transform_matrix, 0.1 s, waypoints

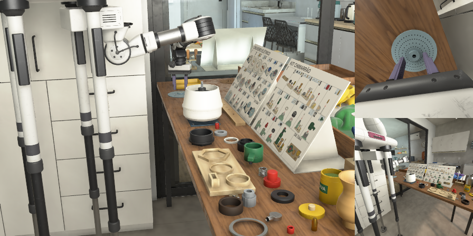R 633 250 38, 0 -1 -100, -79 61 0, 46. Base. Camera -273 -1662 527, 40 87 -29, 90 -43 -3
matrix: -0.614 -0.789 -0.004 0.633 -0.789 0.614 -0.006 0.250 0.007 -0.001 -1.000 0.038; gripper: 0.046
base: 0.000 0.000 0.000

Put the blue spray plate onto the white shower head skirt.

matrix: -0.615 -0.789 -0.016 0.633 -0.789 0.615 0.000 0.251 0.010 0.013 -1.000 0.021
